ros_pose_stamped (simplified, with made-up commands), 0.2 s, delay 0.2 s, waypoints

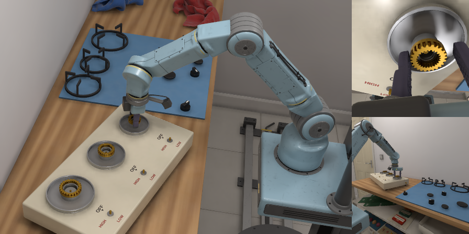R 602 76 108, 2 0 -100, 35 -94 1, 48. Base. Camera 420 1402 1252, 3 -77 -64, -99 -12 9
pose: {position: {x: 0.6021, y: 0.0763, z: 0.1079}, orientation: {x: 0.984, y: 0.176, z: 0.008, w: 0.003}}
gripper: {position: 0.0481}
base: {forward: 0.0000, left: 0.0000, turn_left: 0.000}

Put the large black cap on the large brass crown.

pose: {position: {x: 0.6005, y: 0.0789, z: 0.1169}, orientation: {x: 0.984, y: 0.176, z: 0.008, w: 0.002}}
base: {forward: 0.0000, left: -0.0001, turn_left: 0.000}
